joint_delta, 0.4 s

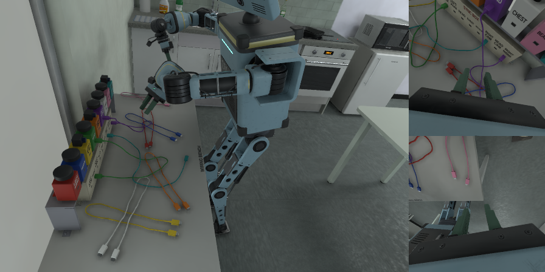R joints 89 82 -83 111 -71 94 -150, 312 -395 205, -32 27 -91, -6 -96 -27, 34. L joints 94 2 -105 96 -133 100 -53, 464 -2 140, 57 30 -76, 47 -88 0, 34. Torso joints 496. Base. Camera 471 1011 798, -23 -75 -62, -97 20 13

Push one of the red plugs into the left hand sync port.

L504449422382649524723500 B500500500
